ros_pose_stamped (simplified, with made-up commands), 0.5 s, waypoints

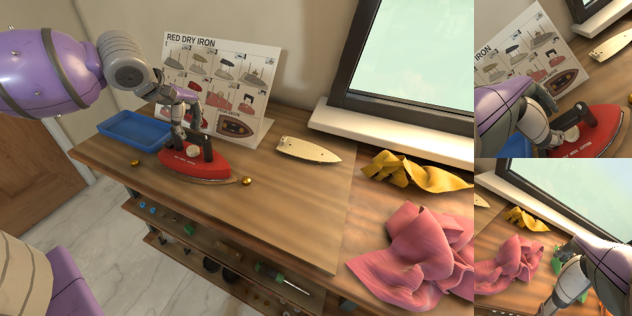R 462 -202 217, 0 0 -100, 100 0 0, 96, tips 15 -12 123, 21 106 124, 4 106 125, -13 107 122. L 430 436 142, 0 0 -100, -97 -23 0, 33, tips 15 -23 125, 23 -71 125, 7 -71 126, -10 -40 66. Base. Head 41 43. Camera 175 54 456, 55 48 -68, 65 -76 0
right_pose: {position: {x: 0.4618, y: -0.2023, z: 0.2175}, orientation: {x: -0.707, y: -0.707, z: 0.000, w: 0.000}}
right_gripper: {position: 0.0960}
right_thumb: {thumb_x: 0.0150, thumb_y: -0.0120, thumb_z: 0.1231}
right_index: {index_x: 0.0211, index_y: 0.1057, index_z: 0.1242}
right_middle: {middle_x: 0.0040, middle_y: 0.1063, middle_z: 0.1253}
right_ring: {ring_x: -0.0125, ring_y: 0.1067, ring_z: 0.1216}
left_pose: {position: {x: 0.4301, y: 0.4362, z: 0.1418}, orientation: {x: -0.785, y: 0.620, z: 0.001, w: 0.001}}
left_gripper: {position: 0.0330}
left_thumb: {thumb_x: 0.0148, thumb_y: -0.0229, thumb_z: 0.1246}
left_index: {index_x: 0.0234, index_y: -0.0706, index_z: 0.1253}
left_middle: {middle_x: 0.0066, middle_y: -0.0712, middle_z: 0.1257}
left_ring: {ring_x: -0.0100, ring_y: -0.0404, ring_z: 0.0659}
base: {forward: 0.0000, left: 0.0000, turn_left: 0.000}
head: {pan: 0.713, tilt: 0.750}

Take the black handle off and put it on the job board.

right_pose: {position: {x: 0.4621, y: -0.2023, z: 0.2178}, orientation: {x: -0.707, y: -0.707, z: 0.000, w: 0.000}}
left_pose: {position: {x: 0.4305, y: 0.4361, z: 0.1259}, orientation: {x: -0.785, y: 0.620, z: 0.001, w: 0.002}}
left_gripper: {position: 0.0074}
left_thumb: {thumb_x: 0.0148, thumb_y: -0.0298, thumb_z: 0.1238}
left_index: {index_x: 0.0234, index_y: -0.0626, index_z: 0.1253}
left_middle: {middle_x: 0.0062, middle_y: -0.0635, middle_z: 0.1251}
left_ring: {ring_x: -0.0096, ring_y: -0.0410, ring_z: 0.0653}
base: {forward: 0.0000, left: 0.0002, turn_left: 0.000}
head: {pan: 0.712, tilt: 0.751}
